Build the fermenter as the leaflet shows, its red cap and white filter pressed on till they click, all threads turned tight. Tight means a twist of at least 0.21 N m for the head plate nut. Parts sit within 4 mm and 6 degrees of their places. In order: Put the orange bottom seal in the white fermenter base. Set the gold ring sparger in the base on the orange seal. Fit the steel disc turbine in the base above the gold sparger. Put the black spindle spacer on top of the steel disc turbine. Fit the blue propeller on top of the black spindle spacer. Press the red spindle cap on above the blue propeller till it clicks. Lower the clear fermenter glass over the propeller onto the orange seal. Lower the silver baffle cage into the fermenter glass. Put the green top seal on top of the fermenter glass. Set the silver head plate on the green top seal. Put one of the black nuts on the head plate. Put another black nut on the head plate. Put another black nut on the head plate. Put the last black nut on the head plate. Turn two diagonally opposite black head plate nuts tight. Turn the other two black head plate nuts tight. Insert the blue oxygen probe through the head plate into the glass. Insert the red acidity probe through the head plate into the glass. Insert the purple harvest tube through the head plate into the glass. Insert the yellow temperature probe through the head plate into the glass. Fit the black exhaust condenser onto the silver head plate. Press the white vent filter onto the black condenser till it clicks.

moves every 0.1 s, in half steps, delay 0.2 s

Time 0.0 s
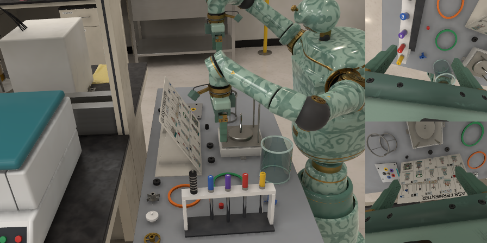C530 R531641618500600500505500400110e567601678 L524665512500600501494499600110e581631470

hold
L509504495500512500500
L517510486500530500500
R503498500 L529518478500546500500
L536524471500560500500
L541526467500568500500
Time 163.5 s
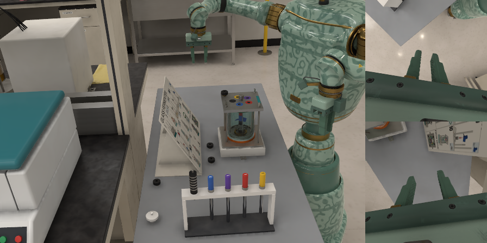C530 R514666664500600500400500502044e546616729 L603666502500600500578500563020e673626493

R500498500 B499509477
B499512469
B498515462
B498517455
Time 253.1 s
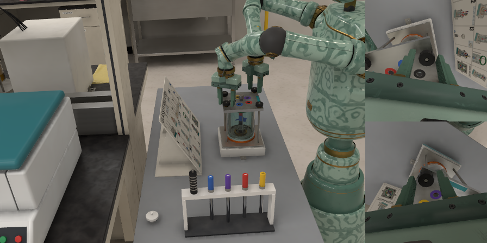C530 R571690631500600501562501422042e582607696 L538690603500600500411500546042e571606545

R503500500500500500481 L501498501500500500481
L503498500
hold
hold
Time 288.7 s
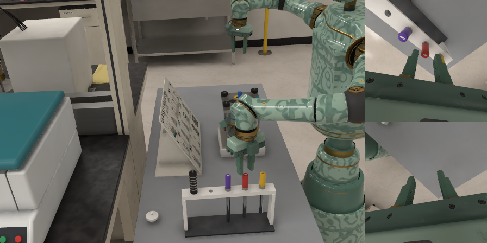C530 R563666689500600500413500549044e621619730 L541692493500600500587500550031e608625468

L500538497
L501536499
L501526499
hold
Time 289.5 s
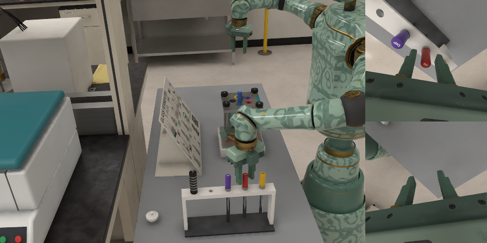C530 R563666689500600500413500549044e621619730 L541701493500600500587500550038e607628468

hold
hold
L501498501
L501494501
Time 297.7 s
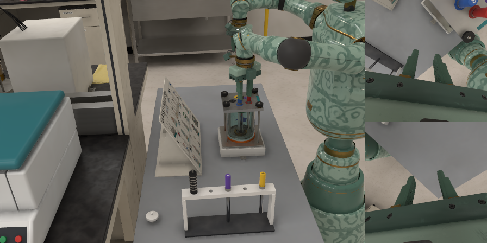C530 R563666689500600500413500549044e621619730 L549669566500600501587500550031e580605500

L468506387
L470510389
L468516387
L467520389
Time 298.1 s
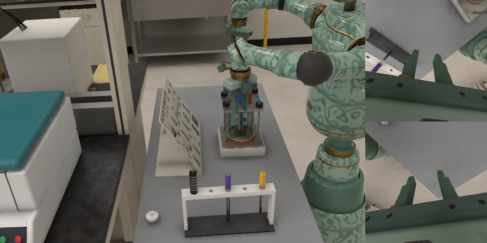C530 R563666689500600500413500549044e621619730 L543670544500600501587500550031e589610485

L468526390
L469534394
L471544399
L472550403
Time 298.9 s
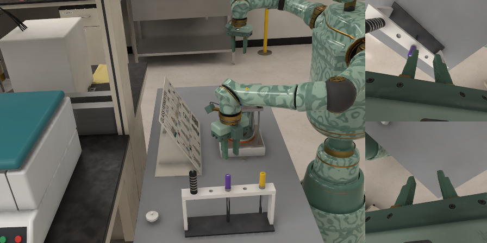C530 R563666689500600500413500549044e621619730 L529686498500600501587499550031e598623475

L496516487
L500504497499500501500
hold
hold
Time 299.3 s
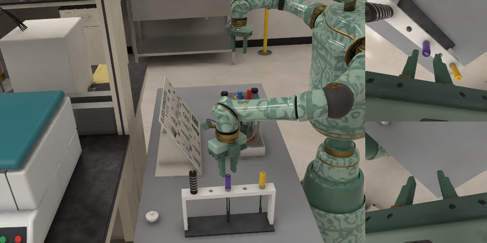C530 R562666689500600500413500549044e621619730 L527692492500600500587499550031e597625475

L498518504500500500507
L498536507
L500540503
L500530500e494504505
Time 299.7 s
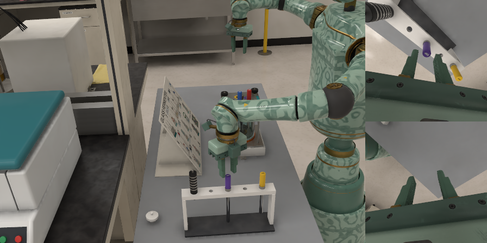C530 R563666689500600500413500549044e621619730 L527696492500600500587500550038e596627476

L501516501e497500503
L501502501
hold
hold
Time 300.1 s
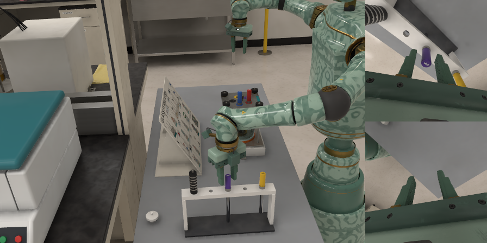C530 R563666689500600500413500549044e621619730 L527701493500600500587500550038e596628476

L500500500500500500462
hold
hold
hold
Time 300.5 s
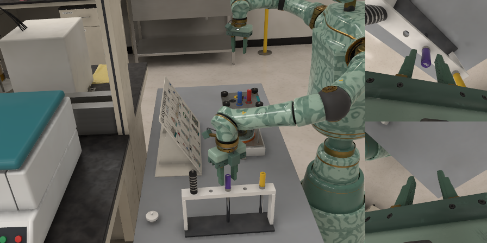C530 R563666689500600500413500549044e621619730 L527701492500600500587500550017e596628477

L501494499
L501470499
L500444500
L501424501
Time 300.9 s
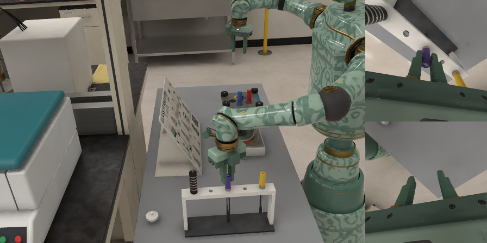C530 R562666689500600500413500549044e621619730 L527698492500600500587500550017e596627476

L501412501
L500408500500500500500
L500410500
L500412500
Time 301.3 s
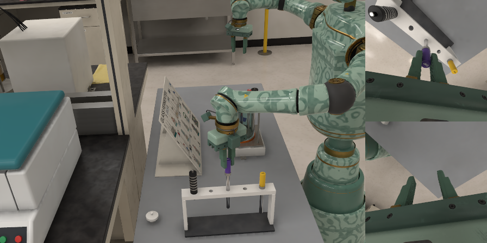C530 R563666689500600500413500549044e621619730 L527680492500600500587500550017e598620475

L498412507
L496420537e490456518
L495430571
L494436596
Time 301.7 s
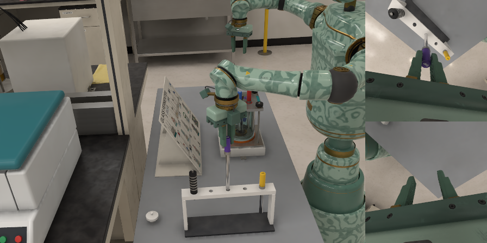C530 R563666689500600500413500549044e621619730 L527661496500600500587500550017e597612477

L494444607
L495448612
L499452613
L503456615
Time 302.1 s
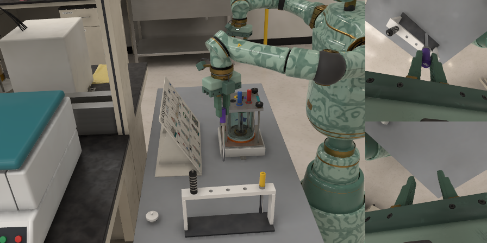C530 R562666689500600500413500549044e621619730 L525648519500600499587500550017e590603486

L507458619
L513462619
L519466619
L525470617
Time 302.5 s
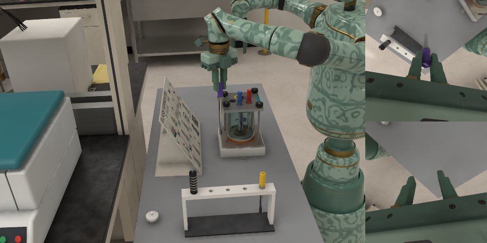C530 R562666689500600500413500549044e621619730 L528638548500600499587500550017e583594500

L530472617e489462573
L537472613
L543472613501500501500
L550474612
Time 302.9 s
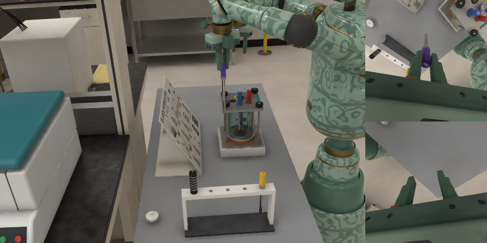C530 R562666689500600500413500549044e621619730 L535632574500600499587500550017e581587517

L556476609
L559480604
L565486604
L566496603
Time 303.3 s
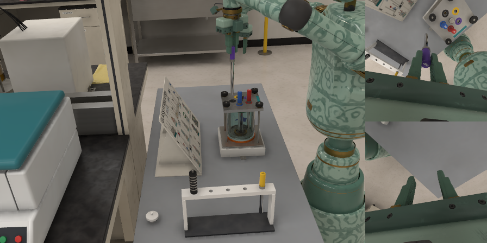C530 R563666689500600500413500549044e621619730 L548628599500600499587501550017e582580533

L565514598e503504568
L554542578e486530549
L539566554
L520566528
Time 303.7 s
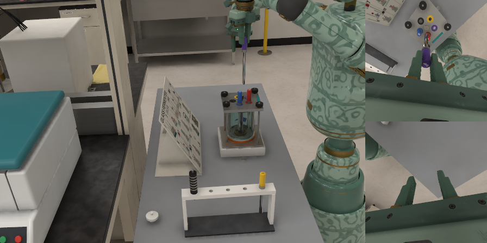C530 R563666689500600500413500549044e621619730 L560632617500600499587501550017e582581548

L507550507
L501526499
hold
hold
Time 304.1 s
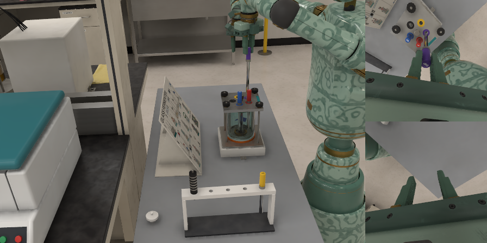C530 R563666689500600500413500549044e621619730 L562644620500600500587500550017e579587550

hold
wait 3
L501512499499500499500
L501524499
L501520499500500497500
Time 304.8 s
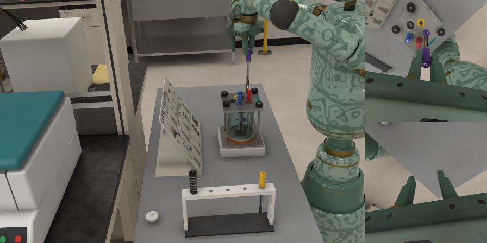C530 R563666689500600500413500549044e621619730 L562645620500600499587500550017e579587550

L500510500
L500506500500500500500
L501508499
L501512499
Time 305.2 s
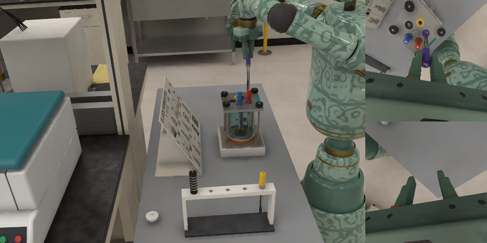C530 R563666689500600500413500549044e621619730 L562648620501600499587499550017e578589550

L501512499
hold
L501502499
hold
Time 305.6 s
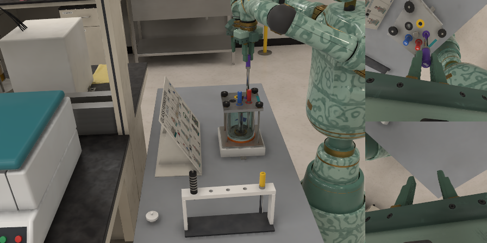C530 R562666689500600500413500549044e621619730 L562650620501600500587500550017e577590549

hold
L504518499
L504538499
L501552499
L501558499
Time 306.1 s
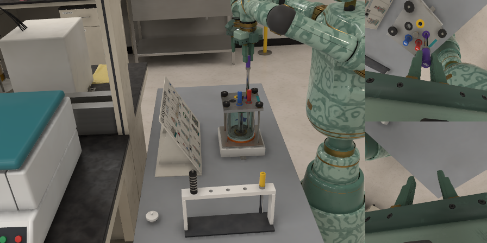C530 R563666689500600500413500549044e621619730 L562653620501600499587500550017e576593550

L501562499
L503562500
L503560500
L503562500
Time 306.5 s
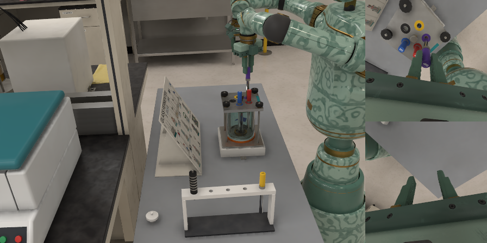C530 R563666689500600500413500549044e621619730 L562668620501600499587500550017e573601550

L503552500
L501542499
L501532499
L503522500
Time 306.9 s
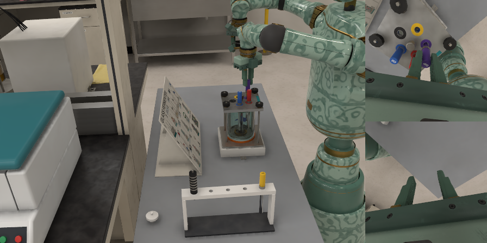C530 R562666689500600500413500549044e621619730 L562680620501600499587500550017e571608551

L503510500
hold
hold
L501498499500500500514
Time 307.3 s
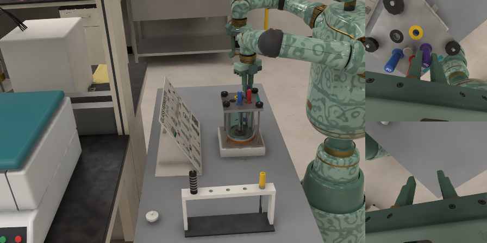C530 R562666689500600500413500549044e621619730 L562684620501600499587500550017e571610551

hold
hold
L501500499
L501496499
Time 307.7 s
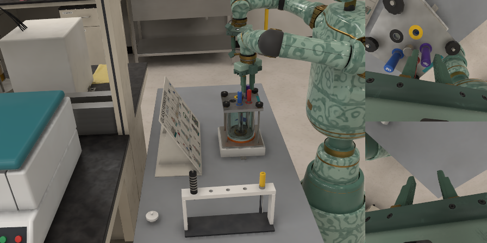C530 R563666689500600500413500549044e621619730 L562684620501600499587500550031e571610551

L500478500
L500456494
L500444465
L497444429
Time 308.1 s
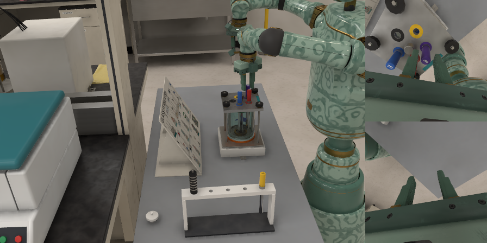C530 R563666689500600500413500549044e621619730 L562677619501600499587500550031e572607550

L493458402
L495476387
L495488378
L494496380
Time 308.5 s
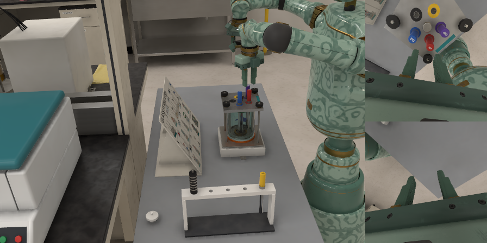C530 R562666689500600500413500549044e621619730 L561670600500600500587500550031e572600530

L494500380
L494500377
L495502378
L494504377
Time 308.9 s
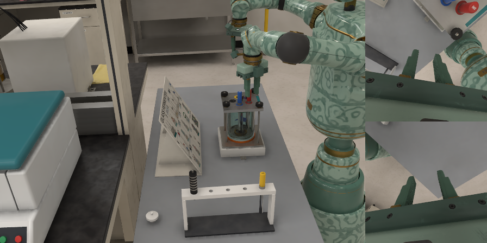C530 R563666689500600500413500549044e621619730 L559669570501600500587500550031e579601505

L495506378500500500500
L495510378
L494516377
L494522380
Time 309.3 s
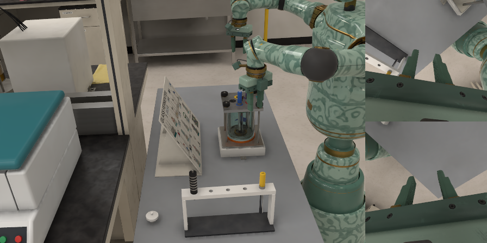C530 R563666689500600500413500549044e621619730 L558670547500600501587499550031e592606483

L495528381
L494536382
L495544384
L497552388
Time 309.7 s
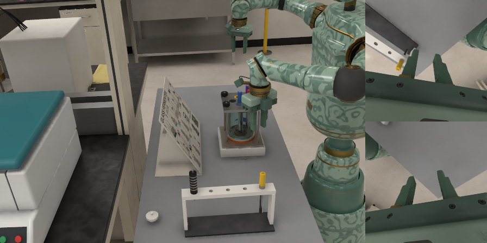C530 R563666689500600500413500549044e621619730 L556676521500600501587499550031e607614469

L496554397
L497552409499500501500
L498544433
L498534460
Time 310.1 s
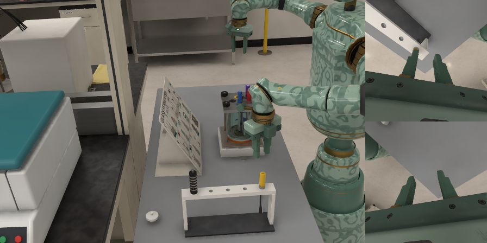C530 R563666689500600500413500549044e621619730 L555688499500600501587499550031e618621463

L499518482
hold
hold
hold
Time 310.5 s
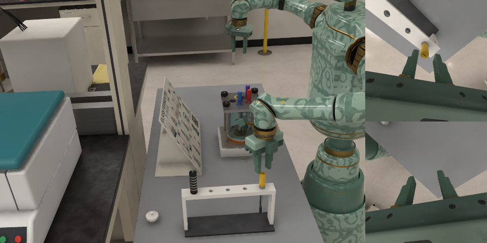C530 R563666689500600500413500549044e621619730 L555692493500600500587500550031e619623463

L499520499499500501507
L499538496
L500540497
L501532499
L501516499
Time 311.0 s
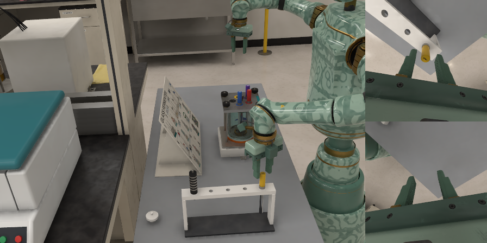C530 R563666689500600500413500549044e621619730 L555699493500600500587500550038e618625463

hold
L500500500
hold
L501500501500500500462
L501498501
hold
